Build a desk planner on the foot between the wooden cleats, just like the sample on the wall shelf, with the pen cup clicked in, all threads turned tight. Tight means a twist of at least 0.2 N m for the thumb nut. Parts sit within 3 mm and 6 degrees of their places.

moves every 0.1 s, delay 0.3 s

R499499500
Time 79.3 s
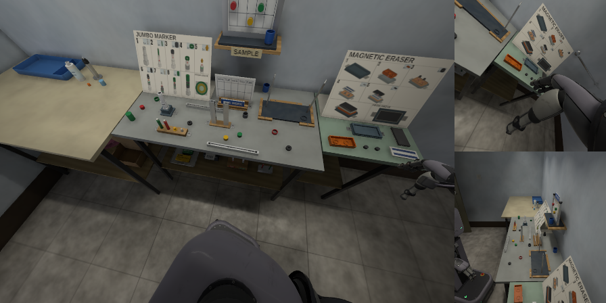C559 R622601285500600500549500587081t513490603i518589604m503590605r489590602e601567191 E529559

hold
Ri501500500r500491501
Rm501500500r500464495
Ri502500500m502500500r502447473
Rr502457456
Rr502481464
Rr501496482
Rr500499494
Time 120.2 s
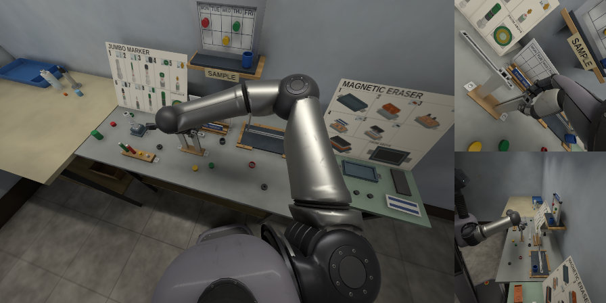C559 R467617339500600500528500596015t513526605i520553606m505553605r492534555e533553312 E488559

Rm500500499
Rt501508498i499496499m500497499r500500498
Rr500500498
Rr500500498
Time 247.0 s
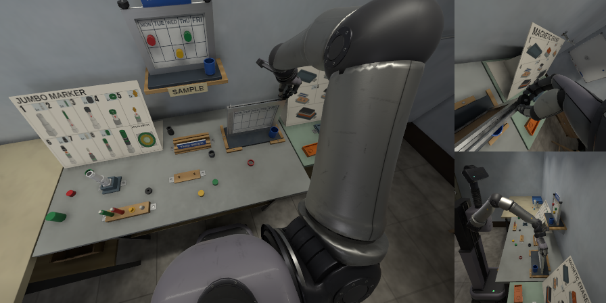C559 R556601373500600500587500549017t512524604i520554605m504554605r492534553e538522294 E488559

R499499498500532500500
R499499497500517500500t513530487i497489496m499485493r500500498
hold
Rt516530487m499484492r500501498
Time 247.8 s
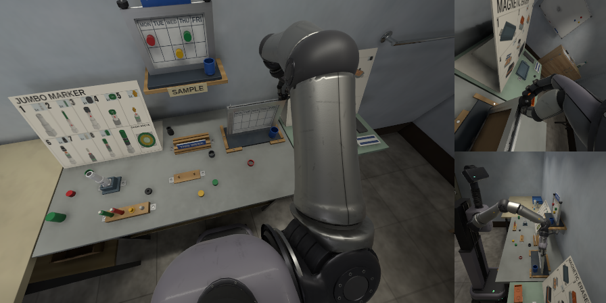C559 R556601373500600500600500495016t506525604i521552605m505555605r492534548e532532301 E488559

Re533503502
R500499497500501500500t515531486r500501499e535506503
Re536509503
Re535513504
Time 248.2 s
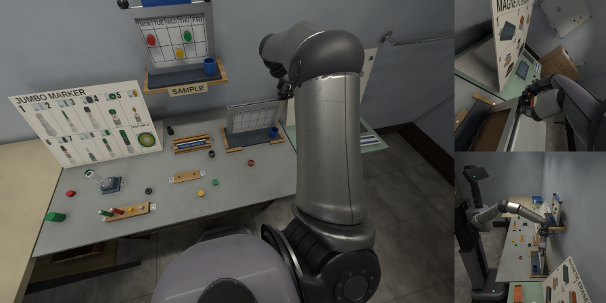C559 R556601373500600500600500495017t508524604i522552605m506555605r492535547e538532302 E488559

Re535517504
Rt516531485i496486494e532519504
Re530522504
Re527524504
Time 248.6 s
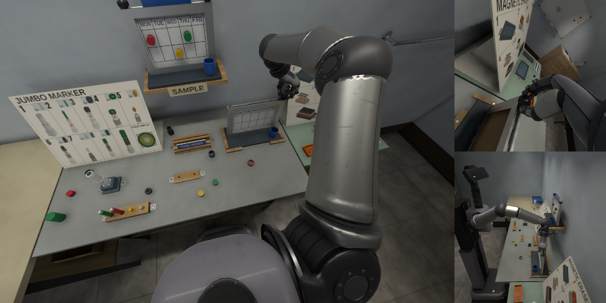C559 R556601373500600500600500495017t508524604i522552605m506555605r492536546e549536303 E488559

Re525526504
R500499500i495483493m499485493e521528505
Re519529505
Rt513530486m499487494e516529504
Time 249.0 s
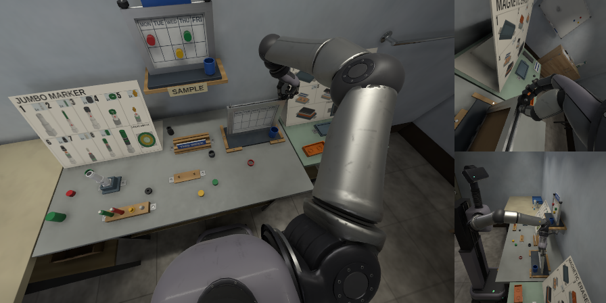C559 R556601373500600500600500495017t511525604i522554605m505553604r492536546e558543304 E488559

Re513529504
Re510529504
Rm501489495e507525503
hold
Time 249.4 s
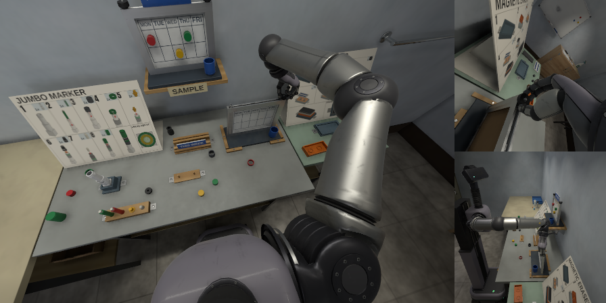C559 R556601373500600500600500495016t512525604i519555605m504552604r492536546e564552306 E488559

hold
hold
hold
hold
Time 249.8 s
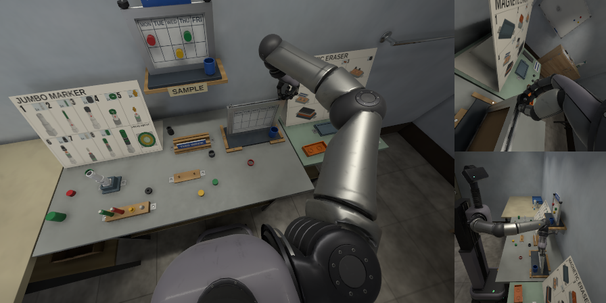C559 R556601373500600500600500495016t512524604i519555605m504552604r492536546e566558306 E488559

Rt508519493i499489496m500494497
Rt502503500i500498500m500499500
Rt500499500i500501500m500501500
R500499501t501498500i499503500m500503500
Rt502498500i499504500m500504500
Rt502494500i500506500m500507500r500499501
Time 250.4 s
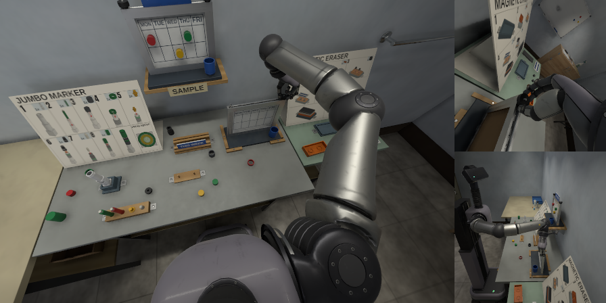C559 R556601373500600500600500494019t510522605i520555605m504552604r492536546e566558306 E488559

Rt503494500m500507501r500499504
Rm501505501r500499505
Rt501499500r500500505
Rt500501500m501501500r500499504
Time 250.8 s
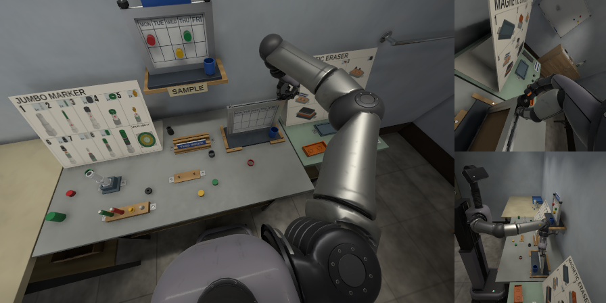C559 R556601373500600500600500494029t512518605i519560605m504558604r492536547e566558306 E488559

Rr500499504
hold
hold
hold
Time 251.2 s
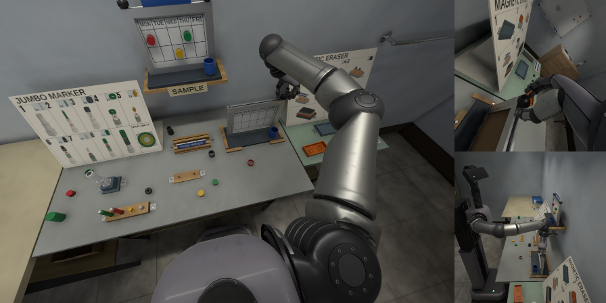C559 R556601373500600500600500494033t513516604i520562605m505562605r492534554e566558306 E488559

R499498499
R499496499e499494499
R499493499e498491499
R499488499e498489498
R496485498500498500500e498488498
R491484496500493500500e501485495
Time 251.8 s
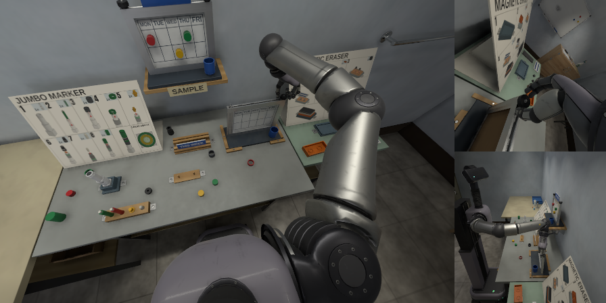C559 R556600373500600500600500494033t513516604i520562605m505562605r492534555e565557306 E488559

R482486492500487500500t500496500i500504500m500505500e504482492
R471490488500478500500e506479490
R463493485500471500500e507477488
R458495483500467500500e507479488
